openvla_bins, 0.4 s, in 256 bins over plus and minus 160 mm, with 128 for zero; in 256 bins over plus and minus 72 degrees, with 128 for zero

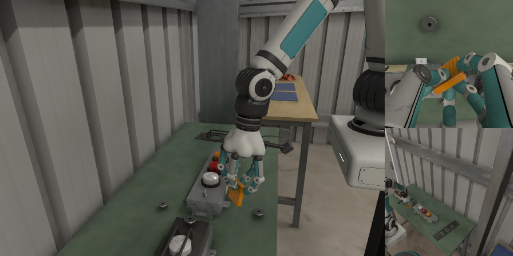R 114 140 669, -11 95 31, -93 1 -37, 9, tips 0 -12 146, 30 -10 146, 7 10 146, -7 11 146, -29 -9 146. Base. Camera 490, -4 -93 -35

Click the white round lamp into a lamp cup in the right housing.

129 77 195 136 99 133 0 128 128 128 128 128 128 128 128 128 127 127 128 128 128 128 128 128 128
